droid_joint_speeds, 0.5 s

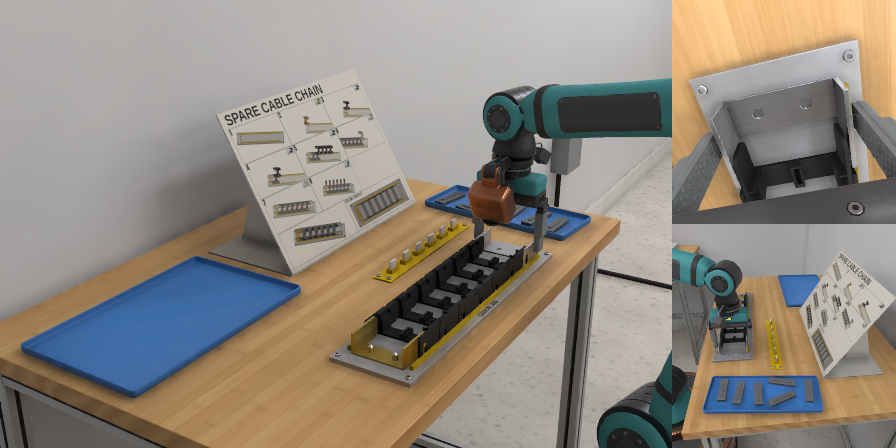R joints 0 -28 130 0 78 -104, 371 0 891, 0 0 -100, -97 -24 0, 101. Camera -521 1189 1504, 70 -61 -37, -67 -75 -2

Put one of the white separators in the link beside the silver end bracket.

[0.06, 0.19, -0.25, 0.00, 0.06, -0.06, 0.08]
